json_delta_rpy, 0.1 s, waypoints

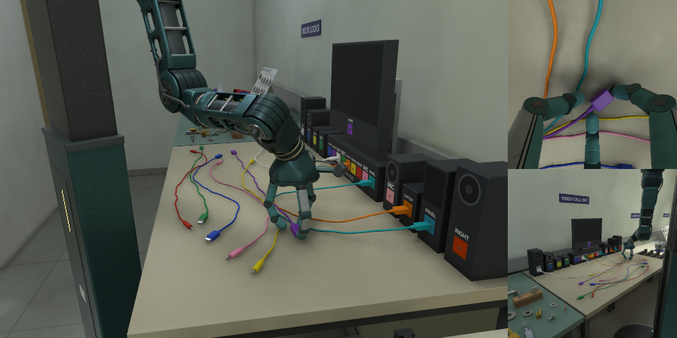R 180 -349 867, 0 -2 -100, -99 -10 1, 39, tips 0 -21 152, 34 19 153, -20 12 153. Base. Camera -306 -850 1210, 58 75 -30, 79 -62 -3

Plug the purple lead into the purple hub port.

{"arm": {"position": {"x": 0.0, "y": 0.1, "z": -1.0}, "rotation": {"roll": -0.1, "pitch": 0.2, "yaw": 0.0}, "grip": 0.27, "thumb": {"thumb_x": 0.0, "thumb_y": -0.6, "thumb_z": 0.3}, "index": {"index_x": 1.1, "index_y": 0.7, "index_z": 0.7}, "middle": {"middle_x": -0.5, "middle_y": -0.2, "middle_z": 0.4}}, "base": {"forward": 0.2, "left": 0.0, "turn_left": 0.0}}
